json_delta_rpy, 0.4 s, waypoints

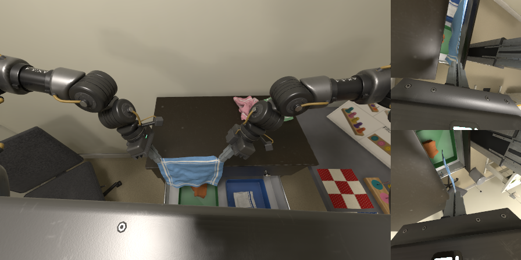R 337 -90 534, -29 48 -83, -95 -7 30, 2. L 322 149 537, -26 -39 -88, -95 -5 30, 2. Base. Camera 120 3 1049, 54 2 -84, 4 -100 0

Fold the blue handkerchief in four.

{"right": {"position": {"x": 80.0, "y": 4.3, "z": -20.4}, "rotation": {"roll": 0.7, "pitch": -14.1, "yaw": -0.2}, "grip": 0.00}, "left": {"position": {"x": 79.0, "y": 5.3, "z": -20.4}, "rotation": {"roll": 1.0, "pitch": -14.0, "yaw": -0.1}, "grip": 0.00}, "base": {"forward": 0.2, "left": 0.0, "turn_left": 0.0}}
